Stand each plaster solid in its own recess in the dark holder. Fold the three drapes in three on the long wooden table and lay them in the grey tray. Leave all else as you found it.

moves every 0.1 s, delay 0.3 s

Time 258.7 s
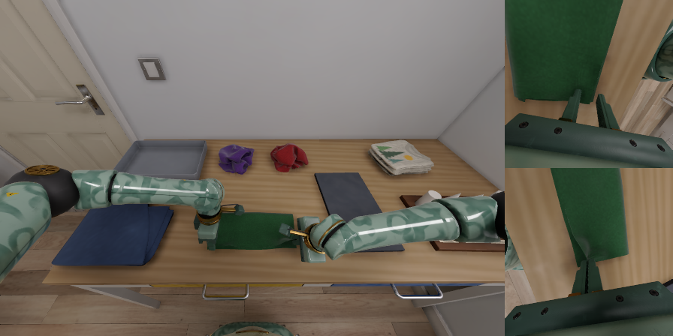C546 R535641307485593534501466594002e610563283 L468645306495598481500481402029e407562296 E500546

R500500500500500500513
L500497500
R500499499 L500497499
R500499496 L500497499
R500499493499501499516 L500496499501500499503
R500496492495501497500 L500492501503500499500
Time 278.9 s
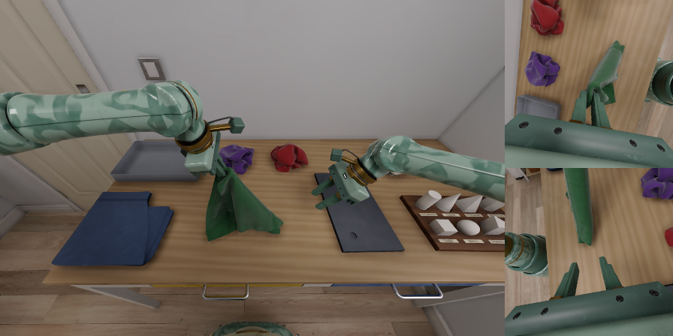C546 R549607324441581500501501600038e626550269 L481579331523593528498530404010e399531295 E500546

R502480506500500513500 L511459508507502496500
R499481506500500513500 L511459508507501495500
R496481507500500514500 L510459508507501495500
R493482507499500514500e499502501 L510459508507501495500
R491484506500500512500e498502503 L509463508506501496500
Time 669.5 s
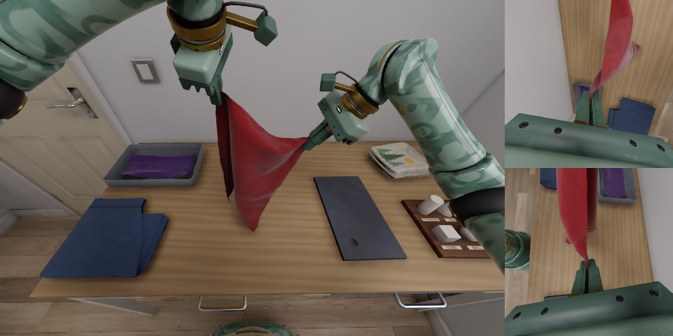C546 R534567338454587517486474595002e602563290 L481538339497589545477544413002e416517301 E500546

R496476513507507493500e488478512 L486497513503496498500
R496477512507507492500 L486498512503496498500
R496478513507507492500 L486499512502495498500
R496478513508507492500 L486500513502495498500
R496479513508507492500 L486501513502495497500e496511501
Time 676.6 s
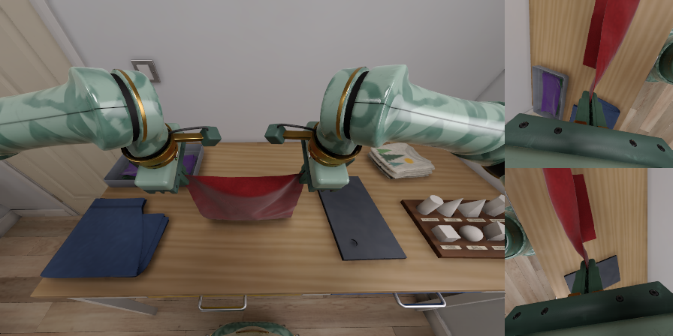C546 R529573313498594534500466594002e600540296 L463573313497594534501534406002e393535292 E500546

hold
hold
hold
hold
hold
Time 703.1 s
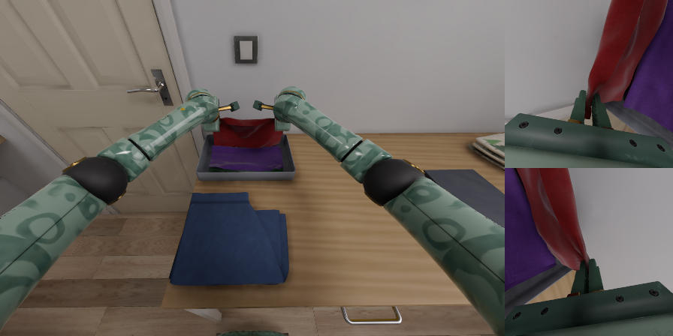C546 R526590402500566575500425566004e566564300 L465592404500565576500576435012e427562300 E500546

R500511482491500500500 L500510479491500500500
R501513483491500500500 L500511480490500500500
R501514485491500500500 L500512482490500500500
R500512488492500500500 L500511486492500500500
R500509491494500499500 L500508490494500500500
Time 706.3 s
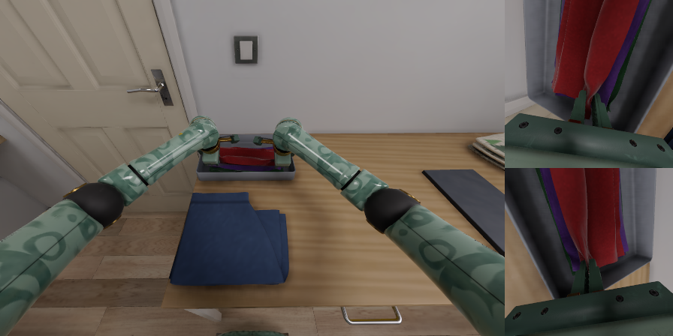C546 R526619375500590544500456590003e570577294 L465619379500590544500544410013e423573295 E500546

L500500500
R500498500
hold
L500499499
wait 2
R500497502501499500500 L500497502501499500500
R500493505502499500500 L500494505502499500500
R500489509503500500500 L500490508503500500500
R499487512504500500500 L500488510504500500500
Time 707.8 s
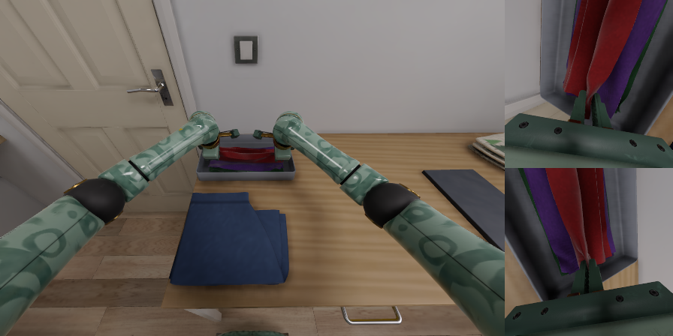C546 R526613381500587549500451587003e568573296 L465614384499587549501549413013e425570297 E500546

R500485514506500500500 L500487512506500500500
R500485513506500500500 L500488512506500500500
R500486513506500500500 L501488512506500500500
R500485514506500501500 L500488513506500500500
R500485514506500500500 L500488512506500500500
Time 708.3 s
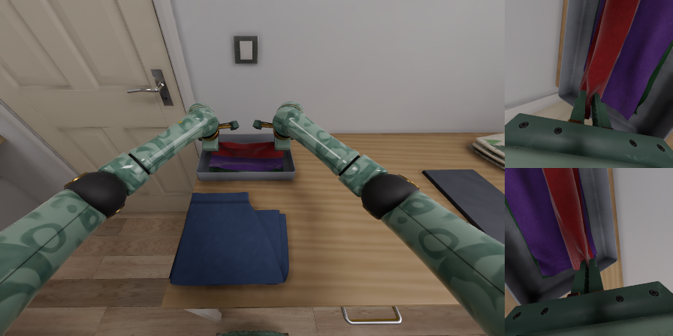C546 R526606389500582557500443582003e566569298 L465608390499582557501557418013e426568298 E500546

R500485513506500500500 L500487512506500500500
R499484512506500500500 L500487511506500500500
R500484512506500500500 L500486511507500500500
R500484512506500500500 L500486510507500500500
R500487510505500500500 L500489508505500500500
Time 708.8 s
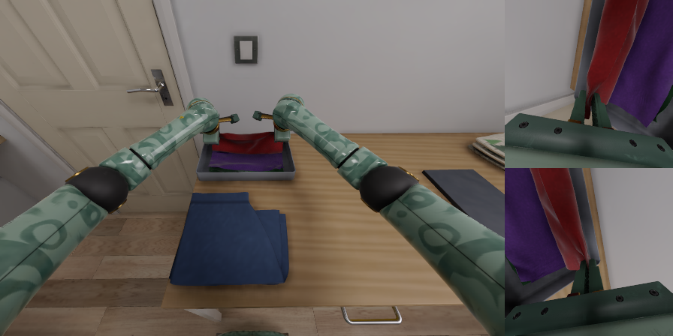C546 R526598396500576565500435576003e564565300 L465602397499576565501565424013e428565300 E500546

R499490507504500500500 L500492506504500500500
R500495503 L500495503
hold
hold
hold
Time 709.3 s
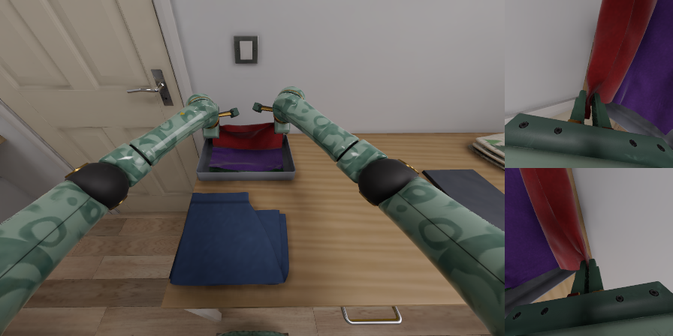C546 R526592402500570571500429570003e563562301 L465596402499570572501572430012e428564300 E500546

hold
hold
hold
hold
R500501497 L500501497499501500500
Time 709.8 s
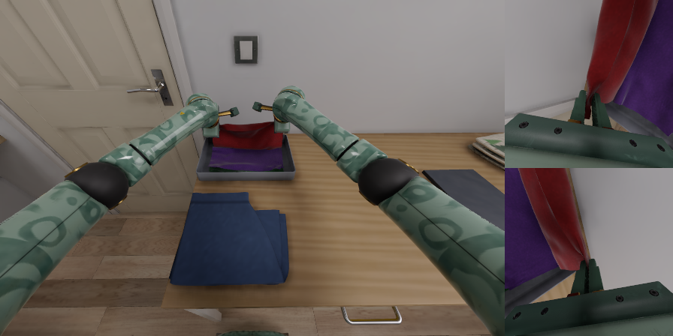C546 R526592402500570571500429570003e563563301 L465596402499570572501572430012e428564300 E500546

R500505495499499501500 L500504495497501500500
R500509493497499500500 L500507492496501500500
R500511491496500500500 L500509490495500500500e497500500
R499512490495500500500 L500510490495500501500
R500512490495500500500e503502499 L500509490494500501500
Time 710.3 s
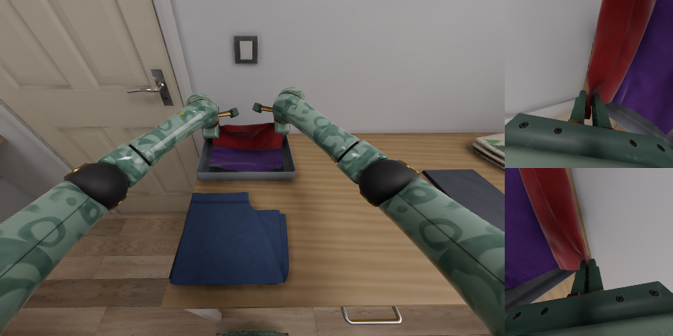C546 R526594401499571571500429571003e564564300 L465597401500572570500570428013e427564300 E500546

R500513490495500500500 L501510490494500500500
R501513490495500500500 L500511490495500500500
R500513490495500500500 L500511490495500500500
R500512490495500500500 L499510489495500500500
R500512490495500500500 L500510489495500500500
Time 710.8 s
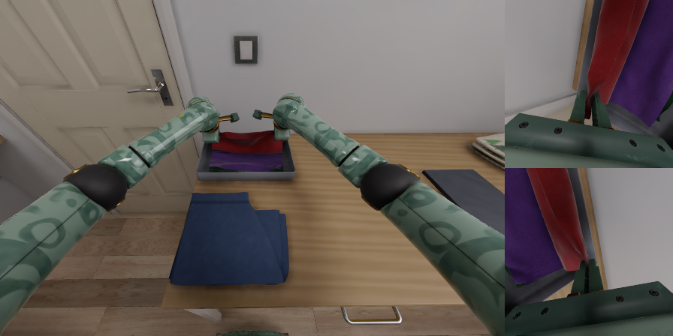C546 R526601396499577564500436577003e565566300 L465603396500578563500563422013e427565299 E500546

R501511490495500500500 L500510489495500500500
R501511489495500500500 L500509489495500500500
R500511488495500500500 L500509489495500500500
R500511488495500500500 L500509489496500500500
R500511488495500500500 L500509488496500500500
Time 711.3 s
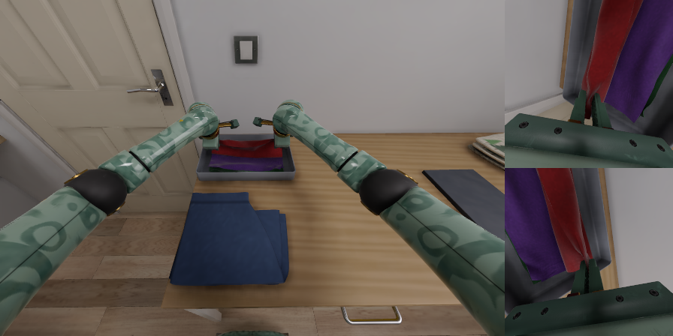C546 R526607391499582557500443582003e565569299 L465609390500583555500555417013e426567298 E500546

R500511488495500500500 L500509488496500500500
R500510487495500500500 L500509488496500500500
R500509487496500500500 L500509488496500500500
R500509487496500500500 L499508488496500500500
R500510486496500500500 L500508488496500500500
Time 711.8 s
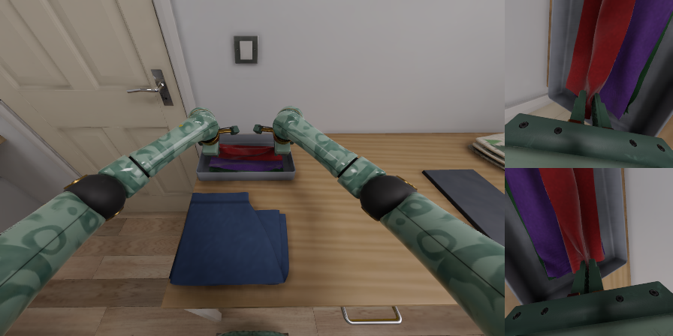C546 R526614385499587549500451587003e566572297 L465614385500587549499549413013e424570297 E500546

R500509487497500500500 L500508488497500500500
R501507489 L501506490
R500505491 L500504492
R500502495
hold
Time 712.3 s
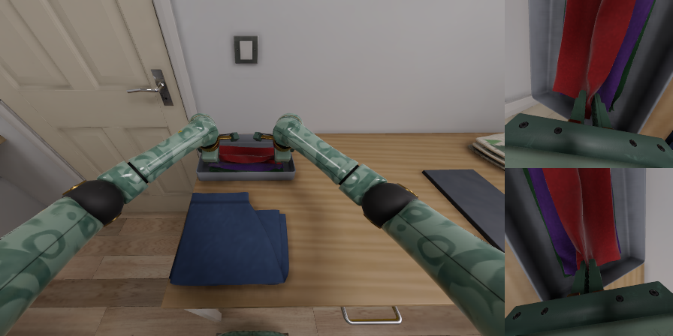C546 R526619378499590544500456590003e569576295 L465619379500590544499544410013e422573295 E500546

L500499499
hold
hold
R500500497498501499510 L500500499499499499510
R500501495497501499521 L500500498498499499512
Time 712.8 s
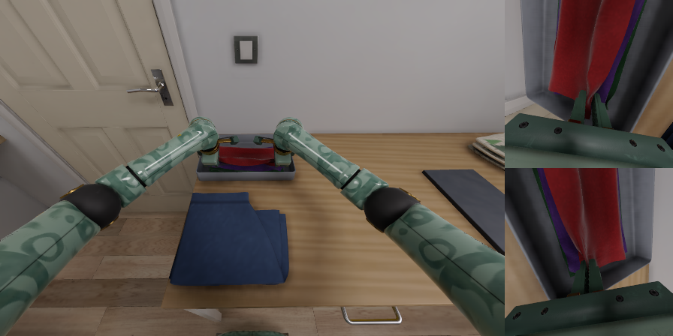C546 R526620377499590544500456590003e569576294 L465619377500590543499543410013e422573295 E500546

R500500493495500500500 L500499496496499500500
R500499492494500500509 L500498493494500500509
R500498491492500500500 L500497492492500500500
R500497491491500500507 L500496491491500500507
R501495491491500499500 L500495491491500500500
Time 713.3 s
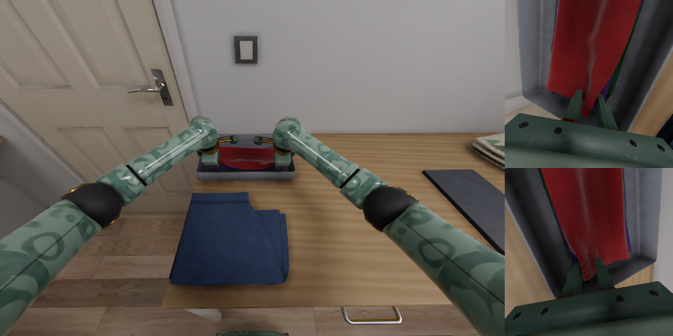C546 R526620374500593538500462593034e568576295 L465619376500592538501538408034e422573295 E500546

R500494491492500499500 L500494492491500500500
R500491493494500500500 L500491494493500500500
R500487495495500500500 L500488495495500500500
R500482497 L500483496
R500478498 L500477498
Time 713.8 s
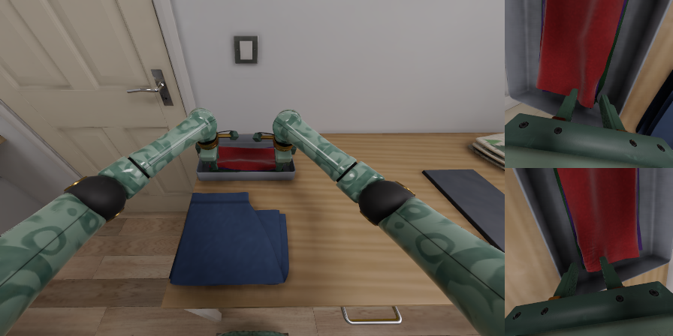C546 R526617370500597524500476597041e566573297 L465617372500597524501524403041e425569297 E500546

R501474498 L500473498
R501472498 L500472498
R500474498 L499474499
R500477499 L499477499
R500483499 L500483499
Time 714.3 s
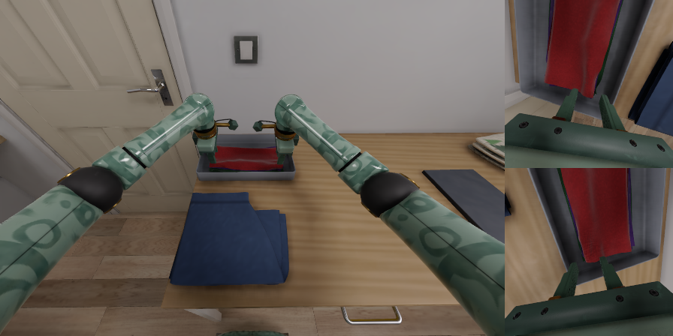C546 R526606369500598522500478598041e566568299 L465605370500598522501522402041e424564299 E500546

R500488499 L501489499
hold
L500498500
hold
L500499499
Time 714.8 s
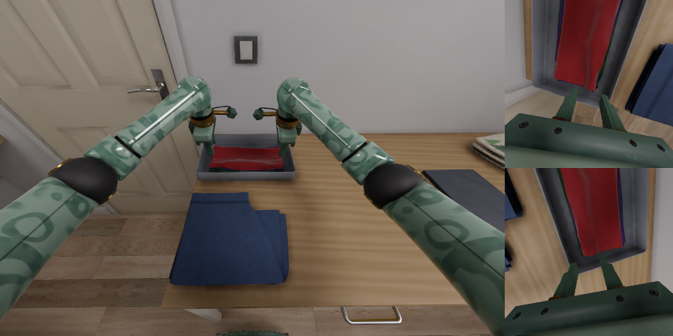C546 R526598369500598522500478598041e566565300 L465597370500598522501522402041e424561300 E500546

hold
R500499499500500500506 L500499498500500500506
R502496495 L498497494
R505492489500500500508 L496493488500500500512
R510489481e522501497 L494489481
R512486476500500500508 L493486476501500500508
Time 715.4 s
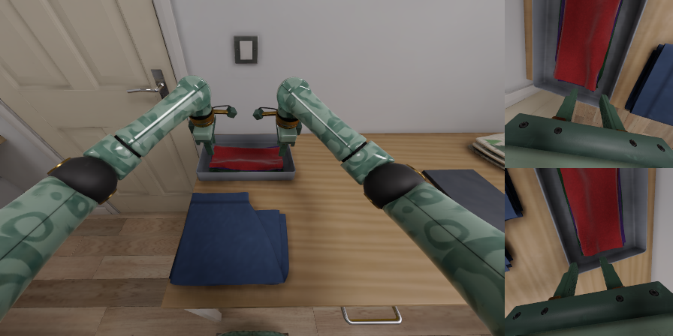C546 R526598368500598522500478598047e567565300 L465597370501598522501522402047e423561300 E500546

R513485475 L492485474
R513485475500500500508 L491485473500500500508
R514484474 L491485473
R514484474500500500508 L491485473500500501508
R514485474 L491484473
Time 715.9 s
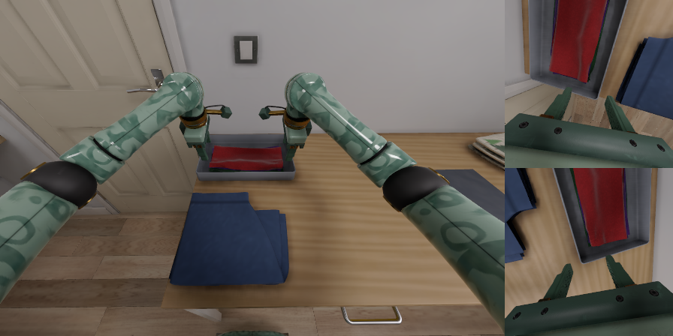C546 R531592358500597523500477597069e580565298 L461591359501597523501523403070e411560297 E500546

R513485474499500500508 L492484473500500500508
R513484475 L492484473
R513484475500500500508 L491485473499500500508
R513484474 L491485473
R514484474500500500508 L491485473500500500508
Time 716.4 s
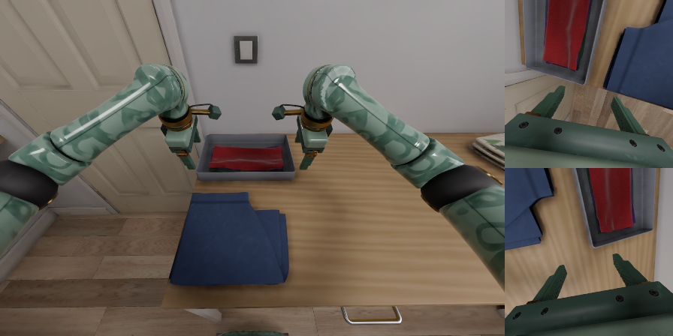C546 R538584345500597524500476597086e594558294 L457583345500597524501524403086e399554292 E500546

R514484474e520486490 L491485473
R513484475499500500506 L492484474500500500505
R511486478 L493486477
R510488481 L494489480500500500503
R508491486500500500500 L495491485
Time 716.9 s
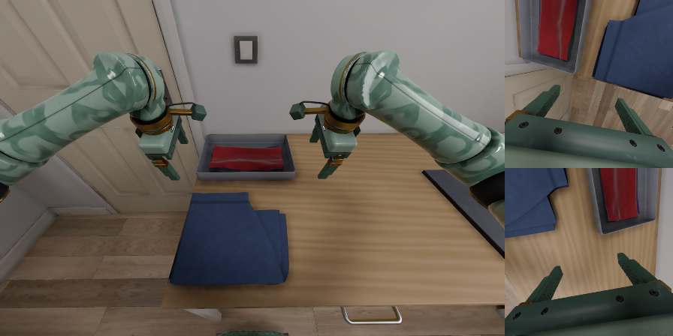C546 R545576332500597525499475597107e605551289 L452576332500597525500525403107e390546287 E500546

R506493490 L496493489
R503496494 L498496494
hold
hold
hold
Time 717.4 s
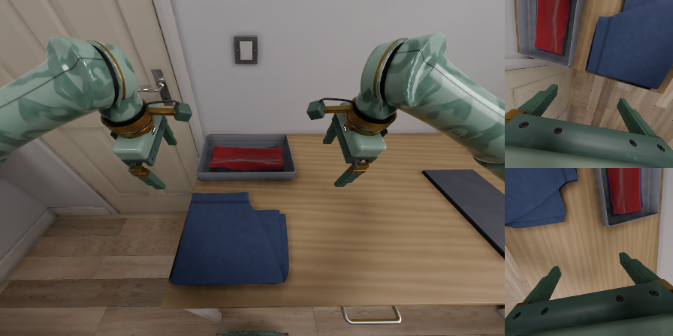C546 R549571324500597525500475597108e611546286 L449571324500597526500526403110e386542284 E500546

E493498
E471493
E439485
E405476
E377469
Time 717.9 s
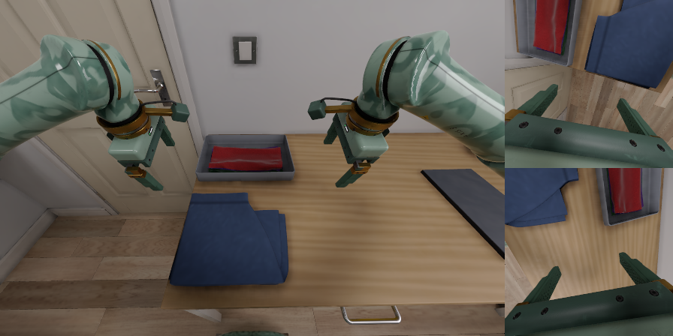C545 R546571325499597525497475597108e609546289 L446571322499597525503525403110e384542280 E498545

E362465
E360465
E373468
E399475
E435484
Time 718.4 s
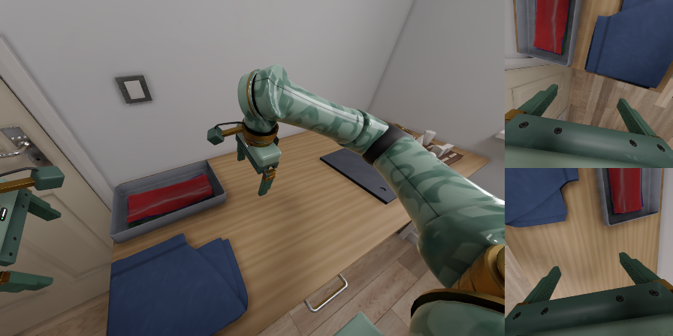C537 R483574333485597520442475578108e556550339 L403574274485597520558525422110e376545204 E464537

hold
hold
hold
hold
hold
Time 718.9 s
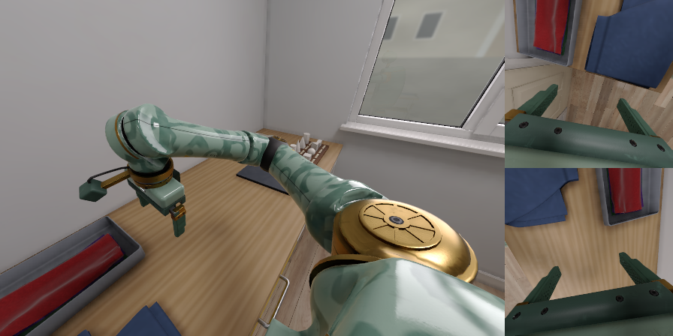C532 R447576320479597513418475552108e513552351 L393576236479597514581525448110e392548161 E443532

hold
hold
hold
hold
hold
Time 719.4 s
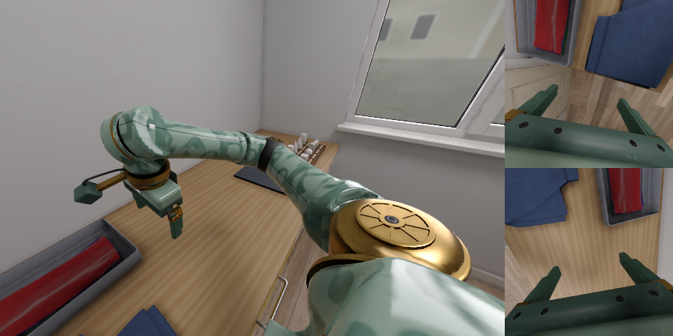C531 R447576320479597513418475552108e512552351 L393576235479597514582525448110e392548161 E443531

hold
hold
hold
hold
hold
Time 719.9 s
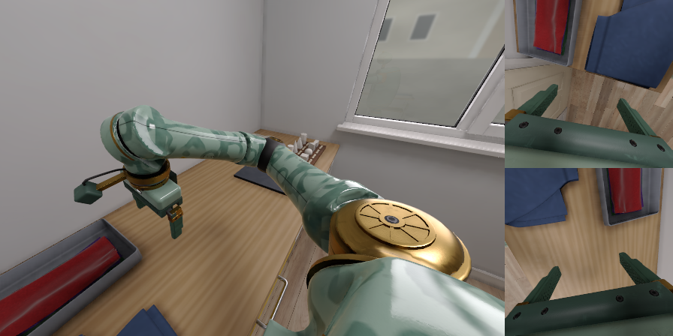C531 R447576320479597513418475552108e512552351 L393576235479597514582525448110e392548161 E443531

done
